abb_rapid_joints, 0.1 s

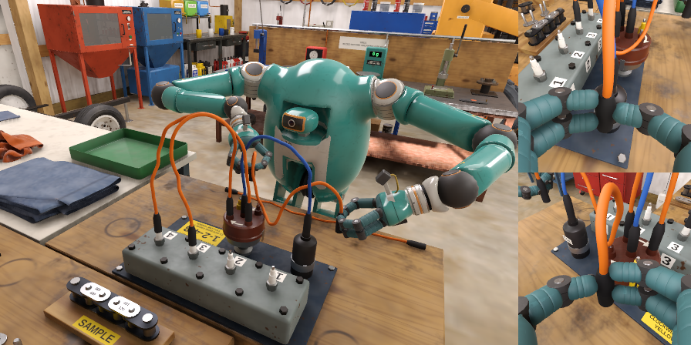R joints 70 62 -61 139 -150 55 -27, 444 -22 190, 65 60 -47, 68 -73 1, 9, tips 0 -14 130, 12 11 130, -12 13 131. L joints 55 75 -46 87 -38 54 -165, 534 232 170, 25 -85 -46, -96 -26 -4, 10, tips 0 15 130, 12 -12 129, -12 -12 131. Torso joints 479. Base. Camera 1149 331 576, -81 -38 -44, -45 89 4
T_ROB_R: MoveAbsJ [69.9,62.2,-61.1,138.7,-150.5,54.8,-26.7], vmax, fine, tool0;
T_ROB_R: g_MoveTo 9.2;
T_ROB_R: Set_thumb [0.0,-14.0,129.6];
T_ROB_R: Set_index [11.5,11.2,130.2];
T_ROB_R: Set_middle [-11.5,13.4,131.4];
T_ROB_L: MoveAbsJ [55.4,75.5,-46.1,87.3,-37.7,54.4,-164.8], vmax, fine, tool0;
T_ROB_L: g_MoveTo 10.0;
T_ROB_L: Set_thumb [0.0,14.9,129.6];
T_ROB_L: Set_index [11.5,-12.0,129.3];
T_ROB_L: Set_middle [-11.5,-12.5,131.3];
Set_torso [478.6];
Set_base [0.0,0.0,0.0];

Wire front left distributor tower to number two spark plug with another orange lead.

T_ROB_R: MoveAbsJ [72.8,51.2,-61.2,137.6,-157.6,71.9,-18.6], vmax, fine, tool0;
T_ROB_R: g_MoveTo 0.0;
T_ROB_R: Set_thumb [0.0,1.8,119.3];
T_ROB_R: Set_index [11.5,-0.7,123.0];
T_ROB_R: Set_middle [-11.5,-1.5,122.5];
T_ROB_L: MoveAbsJ [62.8,68.0,-48.2,78.0,-40.6,55.2,-161.9], vmax, fine, tool0;
T_ROB_L: g_MoveTo 0.0;
T_ROB_L: Set_thumb [0.0,-3.1,117.6];
T_ROB_L: Set_index [11.5,1.0,121.3];
T_ROB_L: Set_middle [-11.5,5.5,120.3];
Set_base [-0.1,0.0,0.0];
